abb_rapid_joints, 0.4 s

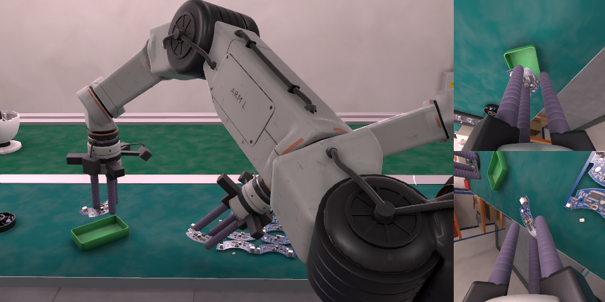R joints 99 -21 58 61 131 21 -2, 554 436 70, 9 73 -68, 83 -43 -35, 34. L joints 119 23 -33 58 39 -67 -80, 645 667 90, 3 6 -100, -80 -60 -6, 33. Torso joints 664. Camera -307 362 616, 92 3 -38, 3 -100 -1
T_ROB_R: MoveAbsJ [98.6,-21.4,58.1,61.4,130.7,21.3,-1.6], vmax, fine, tool0;
T_ROB_R: g_MoveTo 33.7;
T_ROB_L: MoveAbsJ [118.6,22.7,-33.1,58.2,38.7,-67.4,-79.9], vmax, fine, tool0;
T_ROB_L: g_MoveTo 33.4;
Set_torso [664.3];

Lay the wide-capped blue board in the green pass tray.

T_ROB_R: MoveAbsJ [97.6,-23.2,56.0,60.4,127.1,18.8,6.9], vmax, fine, tool0;
T_ROB_R: g_MoveTo 28.9;
T_ROB_L: MoveAbsJ [114.5,24.0,-32.5,55.1,39.3,-65.6,-78.6], vmax, fine, tool0;
T_ROB_L: g_MoveTo 24.0;
Set_torso [663.3];
